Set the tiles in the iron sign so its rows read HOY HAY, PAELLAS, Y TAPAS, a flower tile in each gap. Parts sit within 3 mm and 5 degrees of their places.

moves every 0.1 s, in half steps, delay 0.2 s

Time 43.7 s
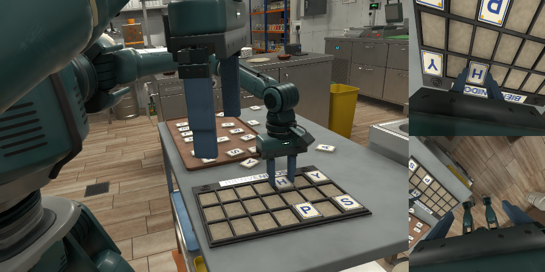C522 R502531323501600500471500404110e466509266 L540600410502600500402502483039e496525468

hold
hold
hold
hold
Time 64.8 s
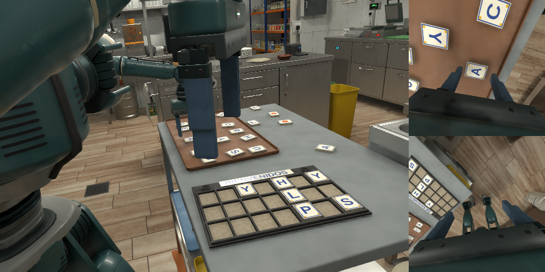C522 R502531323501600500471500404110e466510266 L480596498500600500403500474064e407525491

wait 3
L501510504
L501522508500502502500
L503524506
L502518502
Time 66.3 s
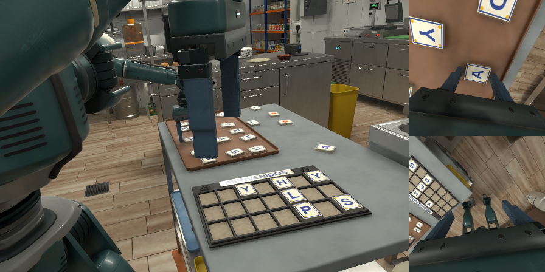C522 R502531323501600500471500404110e466509266 L481602500499600500403499475059e409525492

L500500500500500500460
L500498500500500500490
L500488500500500500490
L502476498500500500490
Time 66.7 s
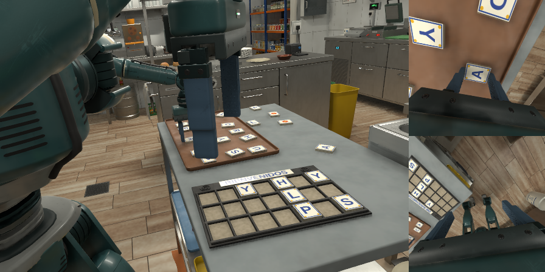C522 R502531323501600500471500404110e466509266 L481601500499600500403499475051e409525492

L504468489500496500500e498502498
L513466480500492500500
L524470464500486500500
L536476445500480500500
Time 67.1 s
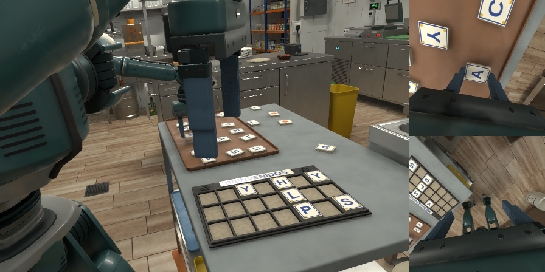C522 R502531324501600500471500404110e466509266 L482595497500600500404500472051e409525492

L549486427500474500500
L559494413500470500500e564508518
L567498402500466500500e584512518
L571500393500462500500
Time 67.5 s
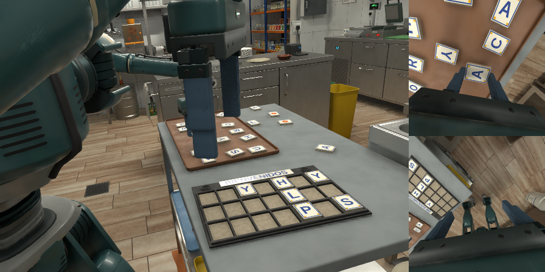C522 R502531323501600500471500404110e466509266 L493592481500600500412500453051e418525495

L571502389500460500500
L571502389500458500500
L571502391498458500500
L573500391498458500500
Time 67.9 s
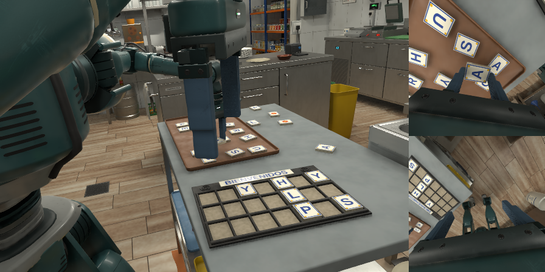C522 R502531323501600499471500404110e466509266 L508592457499600501429500430051e442525497

L573500391500460498500
L573500391500460498500
L571502391500460500500
L571502393500460500500e616492432
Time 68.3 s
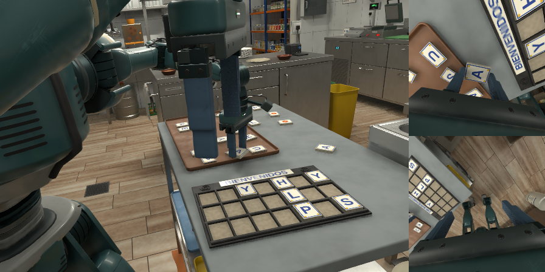C522 R502531323501600499471500404110e466509266 L521592437500600500449500414051e469523489

L573500391500460498500e609492421
L573500391500460498500e595492413
L571502391500460498500
L571500393500460498500
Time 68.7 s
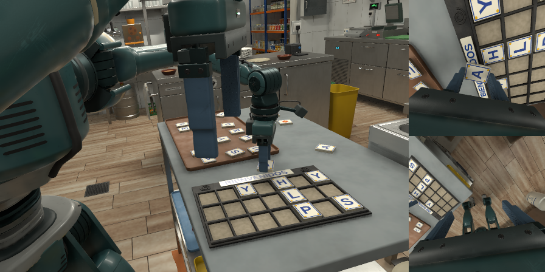C522 R502531323501600499471500404110e466509266 L536592414499600500476500403051e492522473

L567502402500464498500
L560504411500468498500
L551508427500472498500
L541512440500478498500e531504428
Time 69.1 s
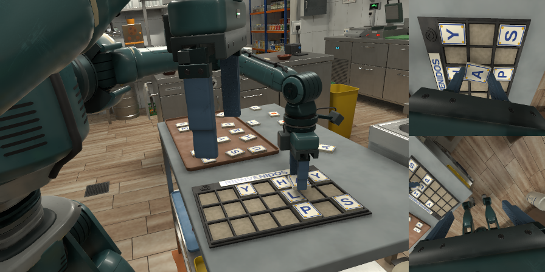C522 R502531323501600499471500404110e466509266 L550593392500600500502500400051e506523452

L530512459500484498500
L521508470500488498500
L513508482500492500500
L509506490
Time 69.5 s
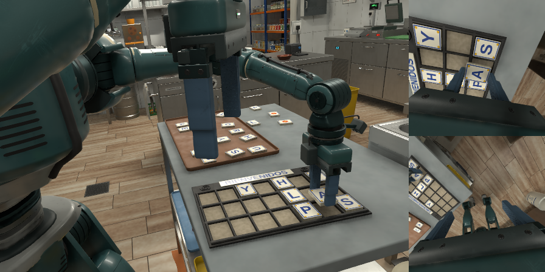C522 R502531323501600499471500404110e466509266 L556595382500600500516500401051e511525440

hold
L500502500
hold
hold
hold
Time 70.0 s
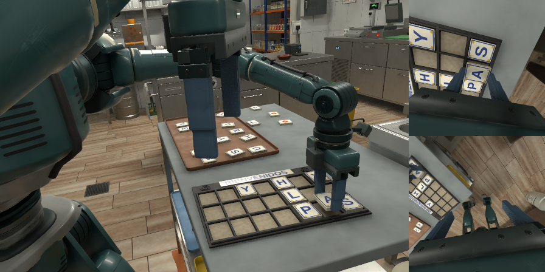C522 R502531323501600500471500404110e466509266 L557596381500600500517500401051e511525438

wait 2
L498504500
L496508503500498498500
L498512502
L500512500
L500510498
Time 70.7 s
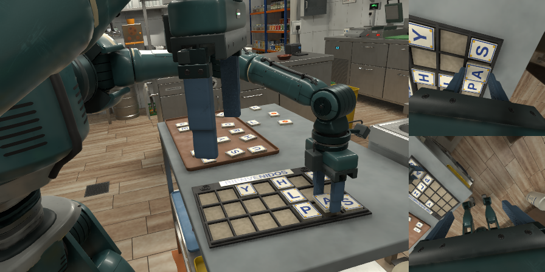C522 R502531324501600500471500404110e466509266 L557598381501600500518500402051e511526439

L500508500
L500506500
L500504500
L500502500
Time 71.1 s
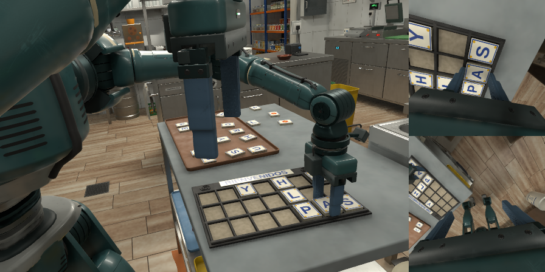C522 R502531323501600500471500404110e466509266 L557599381501600500518500402051e511527439

hold
hold
L500500500500500500514
L500500500500500500513
hold
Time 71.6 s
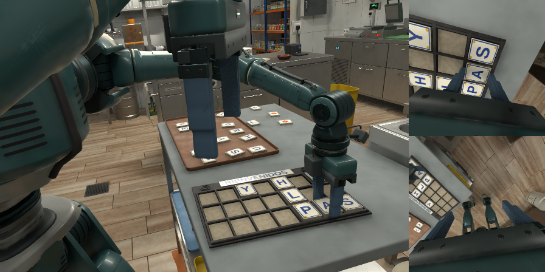C522 R502531323501600500471500404110e466509266 L557600381501600500518499402057e511527438

hold
L500498500
L500490500
L498478502
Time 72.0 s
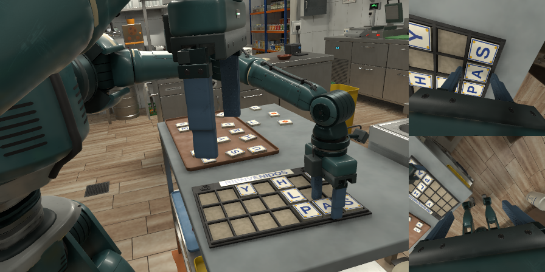C522 R502531323501600500471500404110e466509266 L557599381501600500518500402064e511527439

L498472511500498500500
L493470521500494500500
L489474542500488500500
L482478562500484500500
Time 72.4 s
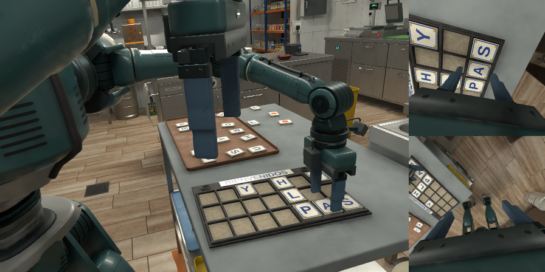C522 R502531323501600500471500404110e466509266 L556594384501600500521499402064e510525442

L478486585500478502500
L472492600500474502500e459490584
Re500500500 L468498613500470500500e446490590
L465500619500468500500e436494592
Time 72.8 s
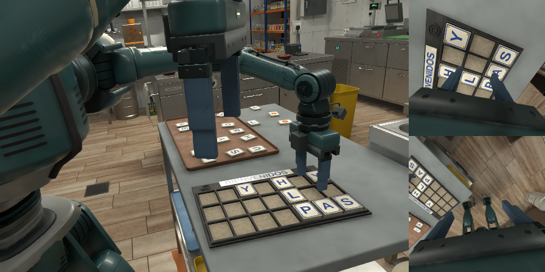C522 R502531323501600500471500404110e466509266 L551591403501600500537499407064e504523457

L464500626500466502500e429500587
L466500625500468502500e426502579
L466500623500468502500e421504572
L464500624500468502500e417504564
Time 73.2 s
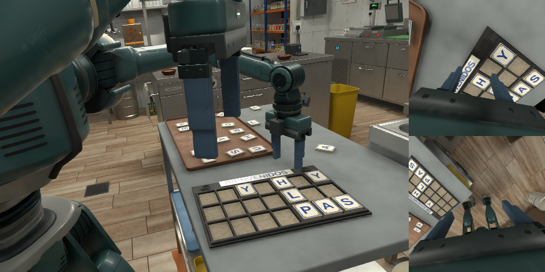C522 R502531323501600500471500404110e466509266 L545591426501600499556499417064e489522476

L464500626502466500500e420504556
L464500626502466500500
L466500623502468500500
L466500625500468502500
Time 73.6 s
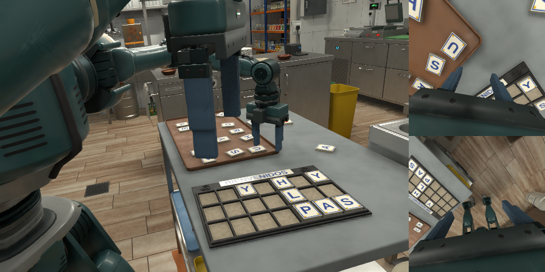C522 R502531324501600500471500404110e466509266 L537591452501600500574499433064e472523488

L466500625500468502500
L466498625500466500500
L466500625502466500500
L464500626502466500500e453506510
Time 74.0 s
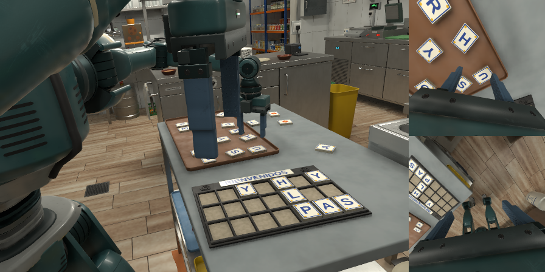C522 R502531323501600500471500404110e466509266 L531591479500600499588499452064e458524494

L466500623502468500500e464508506
L466500623500468502500e474510502
L467502617500470502500e486504502
L470504602502474500500
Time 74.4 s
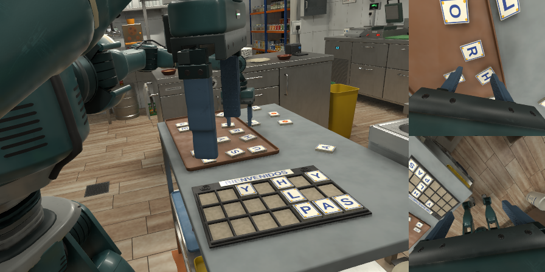C522 R502531324501600500471500404110e466509266 L523591508500600499597500478064e450525496

L476508587502478500500
L483512570502482500500
L486514551502486500500
L490514536502490500500
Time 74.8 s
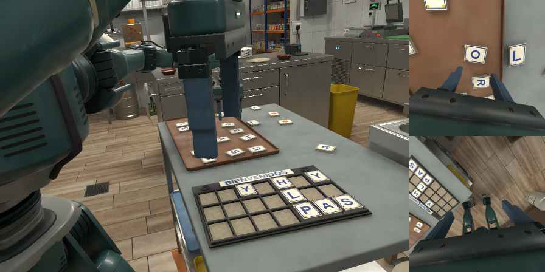C522 R502531323501600500471500404110e466510266 L518593524500600499600500492064e450525496

L494510523502494500500
L498508512
hold
hold
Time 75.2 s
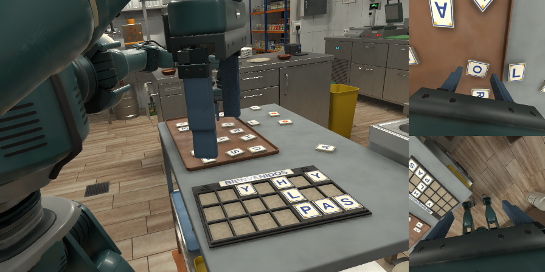C522 R502531323501600500471500404110e466510266 L517595530500600500600500497064e452525495

hold
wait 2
L500510498
L501520494498498500500
L501524494
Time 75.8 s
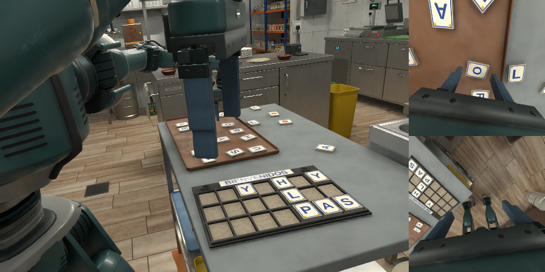C522 R502531323501600500471500404110e466510266 L517596530500600500600500497064e452525495

L500520498500500500500
L500514500
L500510500
hold
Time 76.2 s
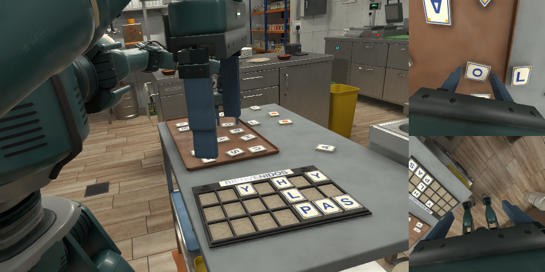C522 R502531323501600500471500404110e466510266 L517600529500600500600500497064e453525495

hold
hold
L500500500500500500460
L500500500500500500460
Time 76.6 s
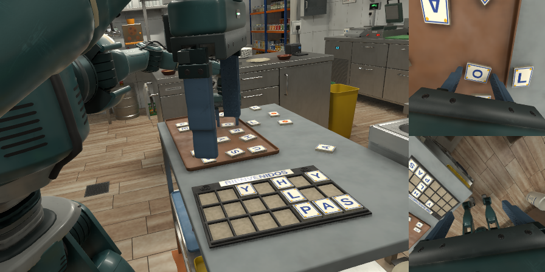C522 R502531323501600500471500404110e466510266 L517601529500600500600500497064e453525495

L500500500500500500460
L500500500500500500490
L502494500500500500490
L502482500500500500490
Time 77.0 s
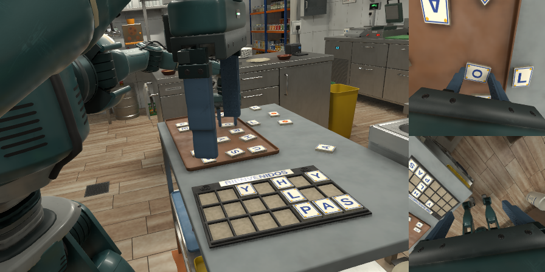C522 R502531323501600500471500404110e466510266 L517601529500600500600500497051e453525495

L499472496500504500500
L498468490500510500500
L498468478500522500500
L498474466498536500500
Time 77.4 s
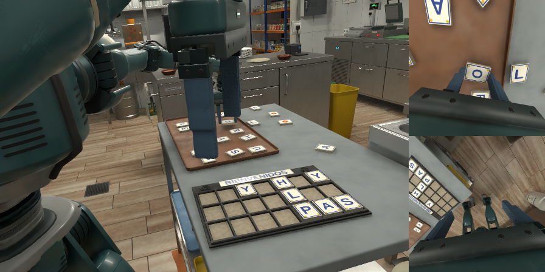C522 R502531323501600500471500404110e466510266 L517596528500600500600500494051e451525495

L496482450498550500500
L496490438500562500500
L494496428500574500500e472506503
L493498420498582502500e476506502
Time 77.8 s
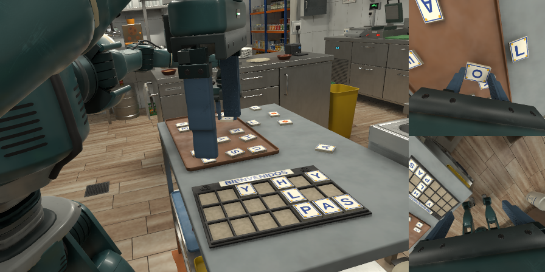C522 R502531323501600499471500404110e466510266 L516592518500600500592500461051e445524496

L492500416498584502500e480506501
L494500416498584500500
L494500416498586500500
L494498416498586500500
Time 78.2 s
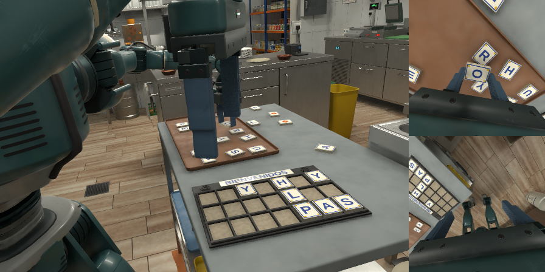C522 R502531323501600499471500404110e466510266 L515592501500600500553500415051e440526497

L492500416498586500500
L494500414498588500500e504500499
L494500416498586500500e510506498
L494500414498586500500
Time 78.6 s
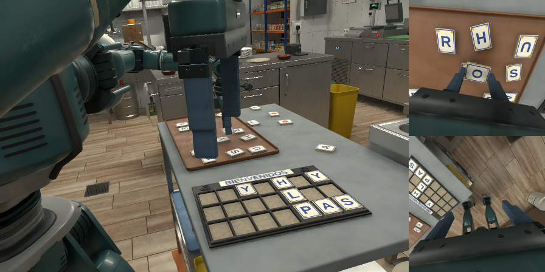C522 R502531323501600499471500404110e466510266 L513592483500600500492500400051e440525497

L492500416498586500500
L492500416498586500500
L494498416498586500500
L494498416498586500500
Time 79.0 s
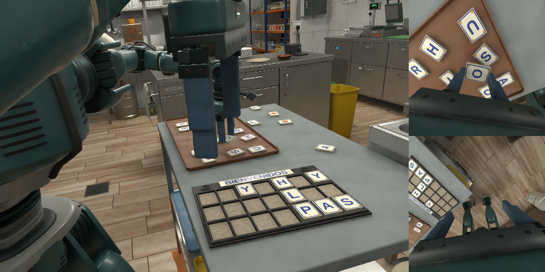C522 R502531323501600500471500404110e466509266 L511592466500600500434500425051e443524496

L492500416498586500500
L492500414498586500500
L494500416500586500500
L494500416500586500500
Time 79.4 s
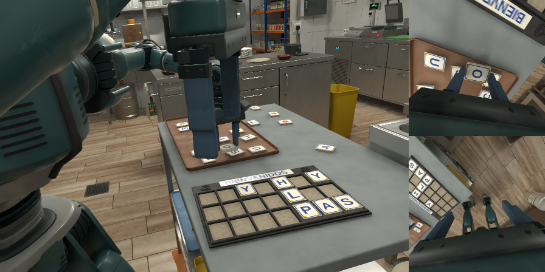C522 R502531323501600499471500404110e466509266 L510591448500600500402500478051e452524495

L492500416498586500500
L492500416498586500500
L494498416498586498500
L494500418498584498500e573496465
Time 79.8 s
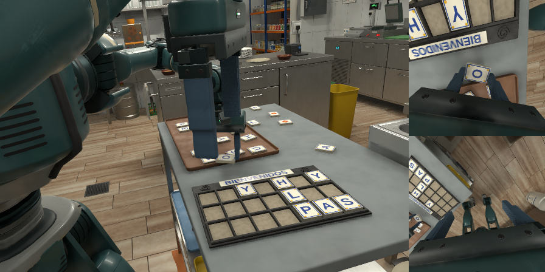C522 R502531324501600499471500404110e466509266 L508591430500600500409500541051e466524491

L493502420498582500500e573492464
L494504426498576500500
L493508436498566500500
L495508448498552500500
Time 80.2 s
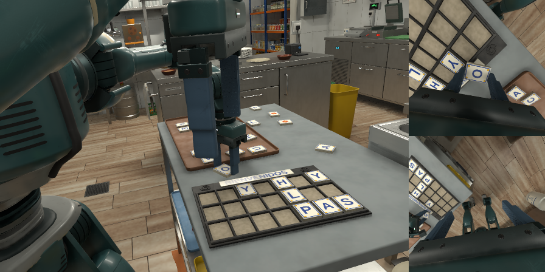C522 R502531323501600499471500404110e466510266 L506592413500600500447500585051e481523483

L497508460498542500500
L499510470500530498500
L499510480500520498500
L498508490500512500500
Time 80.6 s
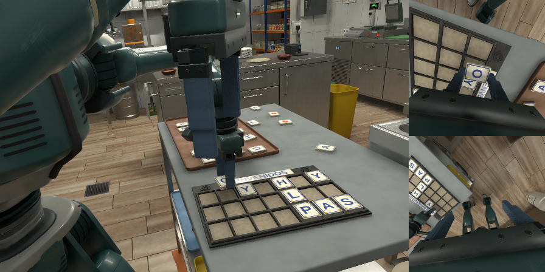C522 R502531323501600499471500404110e466509266 L506594403501600499479501598051e489524476

L499504496
hold
hold
hold
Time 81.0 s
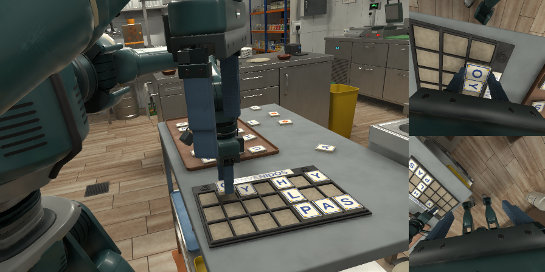C522 R502531323501600500471500404110e466509266 L506595403500600499482501598051e490524475

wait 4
L504510501
L509518503502500498500
L507518503
L502514502
L500510500
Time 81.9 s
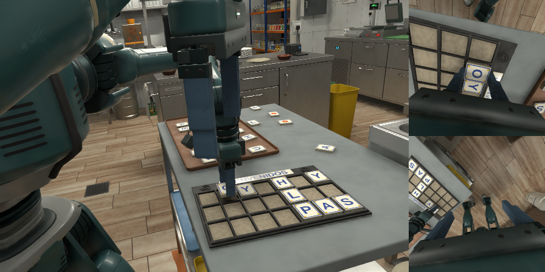C522 R502531323501600500471500404110e466509266 L507598403501600500482500598051e490525474

L500508500
L500506500
L500506500
hold
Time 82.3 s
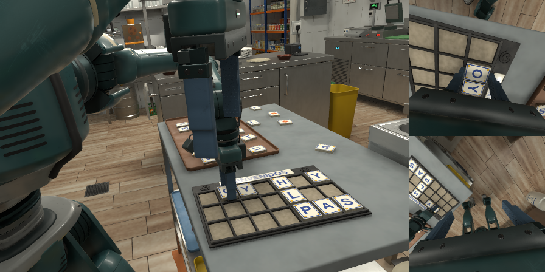C522 R502531323501600500471500404110e466509266 L507599403501600500482500598051e491526474

hold
L500500500
hold
L500500500500500500514
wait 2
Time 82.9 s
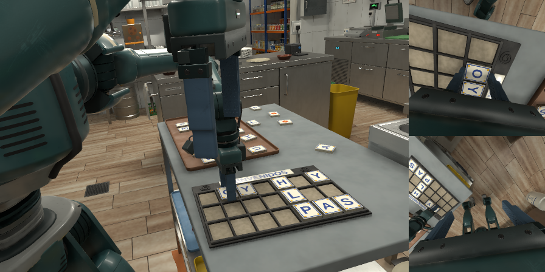C522 R502531323501600500471500404110e466509266 L507600403501600500482500598051e491526474

hold
L500498500
L500488500
L500478502
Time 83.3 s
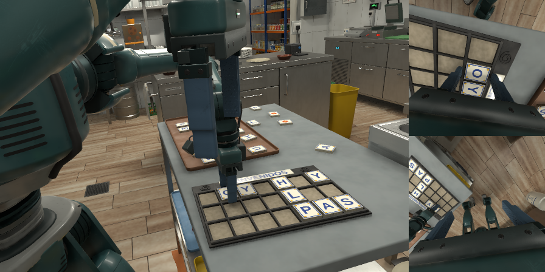C522 R502531323501600500471500404110e466509266 L507600403501600500482500598065e491526474

L498472511500496500500
L494470523500492500500
L489472542500484500500
L482478564500476502500
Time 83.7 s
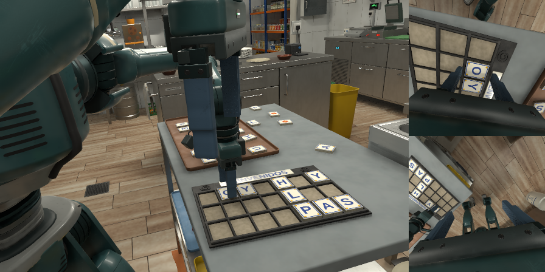C522 R502531323501600500471500404110e466509266 L506595404501600500481500598065e488525477

L478486585500466500500
L473494604502460500500
L467498619502454500500
L466498625500452502500e347504546
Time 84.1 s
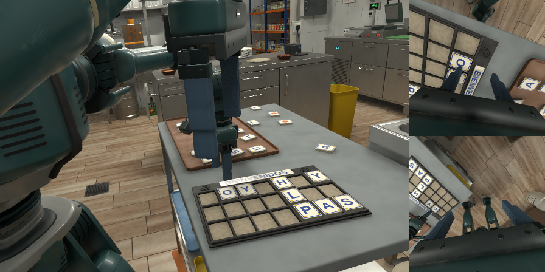C522 R502531323501600500471500404110e466509266 L503591419501600500462501592065e469524489

L464500628500452502500e345506532
L464500628500450500500e352510512
L467500629502450500500e364506500
L465500630502450500500e381502489
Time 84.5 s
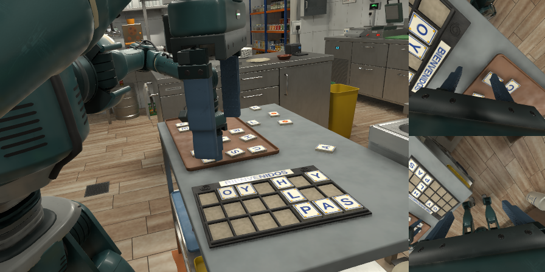C522 R502531324501600500471500404110e466509266 L496591446500600500433500574065e437525497

L465500632502450502500e400498484
L465500630500450502500e420500481
L467500629500450500500e434504481
L465502630502450500500e453502484
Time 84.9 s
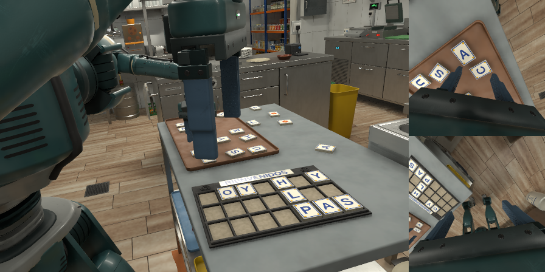C522 R502531323501600500471500404110e466509266 L488591476500600500408500540065e415525494

L465500632502452502500e465502488
L467498629502452502500e483502493
L469502621502454500500e489502496
L471506606502458500500e500504500
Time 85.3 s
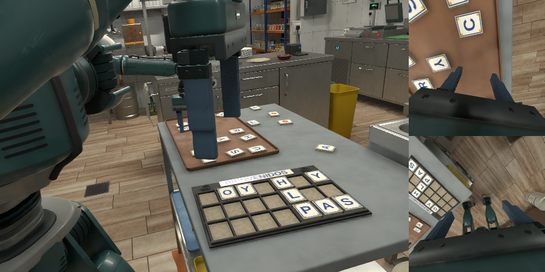C522 R502531323501600500471500404110e466509266 L480591504500600499400500505065e407526491

L477508591502466500500e504506501
L484510572502474500500
L488512553502480500500
L492512536502486500500
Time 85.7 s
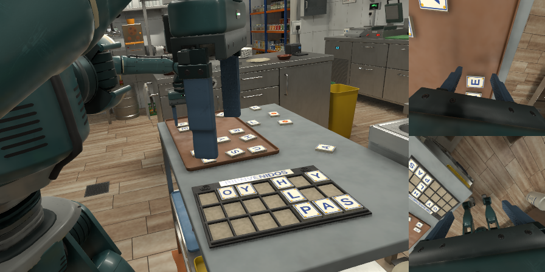C522 R502531324501600500471500404110e466509266 L476593522500600499402500482065e408527491

L496508523502492500500
L498506512500496500500
L499504506500498500500
hold
